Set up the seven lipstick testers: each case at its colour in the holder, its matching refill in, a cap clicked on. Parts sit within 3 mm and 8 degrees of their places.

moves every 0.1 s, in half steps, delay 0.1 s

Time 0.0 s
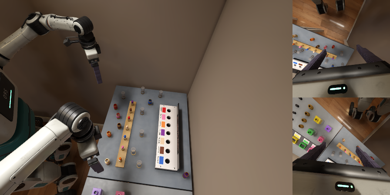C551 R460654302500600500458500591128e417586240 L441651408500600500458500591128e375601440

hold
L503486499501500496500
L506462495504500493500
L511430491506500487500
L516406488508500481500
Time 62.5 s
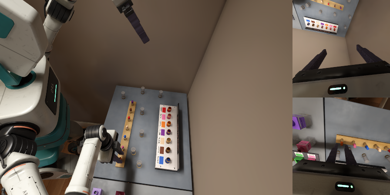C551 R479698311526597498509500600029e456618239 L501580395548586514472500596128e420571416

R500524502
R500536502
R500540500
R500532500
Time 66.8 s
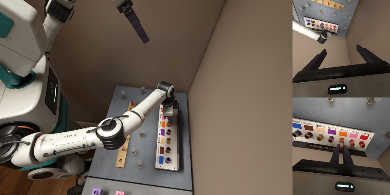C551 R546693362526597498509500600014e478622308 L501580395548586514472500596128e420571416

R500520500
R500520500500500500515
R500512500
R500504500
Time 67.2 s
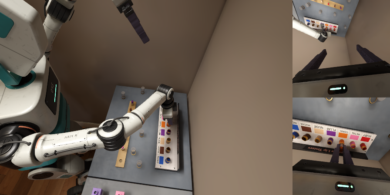C551 R546698362526597498509500600014e479624308 L501580395548586514472500596128e420571416

hold
R500496500
R500474500500498498500
R498448502501496496500
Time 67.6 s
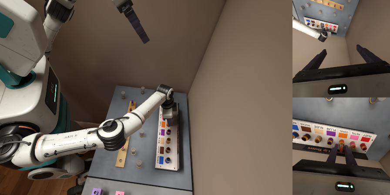C551 R546697362526597498509500600029e479624308 L501580395548587514472500596128e420571416

R493422503501494496500
R483408508501492496500
R459424518499490494500
R435452527499490494500
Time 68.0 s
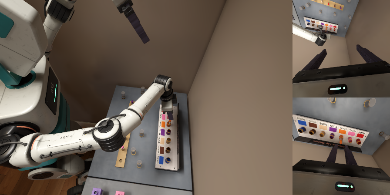C551 R543680364530595500504499600029e478615304 L501580395548587514472500596128e420571416

R418486534501490494500e495466479
R411512537501492496500
R405526538501492496500
R405526540501492496500
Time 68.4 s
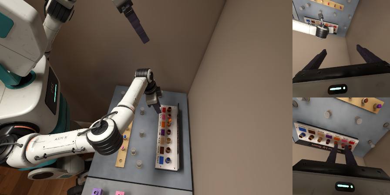C551 R525678371534594502496499600029e477608299 L501580395548587514472500596128e420571416

R405524540499490496500
R405528540499490496500
R407534539501490494500
R413540538501492494500
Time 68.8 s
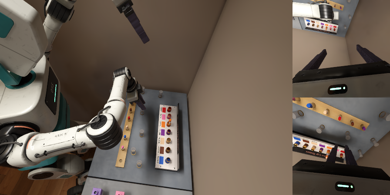C551 R504684380539592504489500599029e476607303 L501580395548587514472500596128e420571416

R426550531501492496500
R446556524500492498500
R470546514500494498500
R489534504
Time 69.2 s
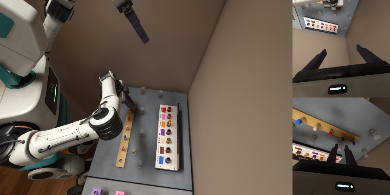C551 R489695386541591507483500599029e476609311 L501580395548587514472500596128e420571416

R498518500
hold
R500500500
hold
R500502500
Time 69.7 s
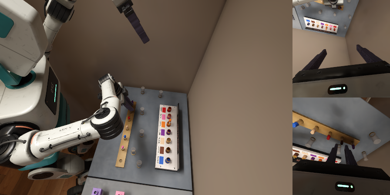C551 R489698386542591507483500599029e476612312 L501580395548586514472500596128e420571416

R500510500
R500522500
R500534500
R502540500
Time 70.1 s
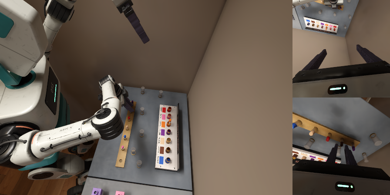C551 R489701386542591507483500599029e476613313 L501580395548586514472500596128e420571416

R500534500
R500522500
hold
R500502500
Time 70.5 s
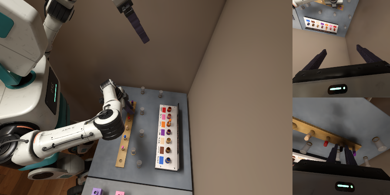C551 R489708386542591507483500599029e476617314 L501580395548586514472500596128e420571416

R500500500500500500471
hold
hold
hold
hold
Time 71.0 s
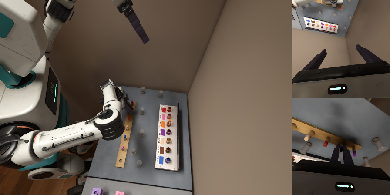C551 R489708386542591507483500599014e476617314 L501580395548586514472500596128e420571416

hold
R502496500
R505484497
R512472486
R534468461
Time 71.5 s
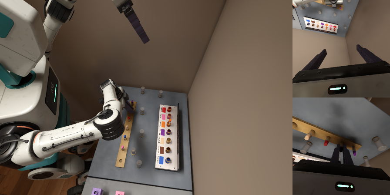C551 R489706386542591507483500599014e476617314 L501580395548586514472500596128e420571416

R552472437
R564476423
R569478419e501480413
R568480421
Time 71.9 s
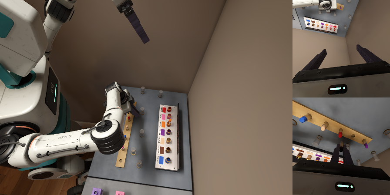C551 R499700374542591507483500599014e478613299 L501580395548586514472500596128e420571416

R567482419
R567482419
R569482419
R569482419
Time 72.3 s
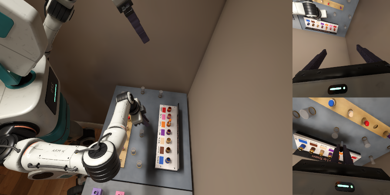C551 R514696356541591508483500598014e477610281 L501580395548586514472500596128e420571416

R569482419
R569482419
R568484421e483502455
R564486427e484504461
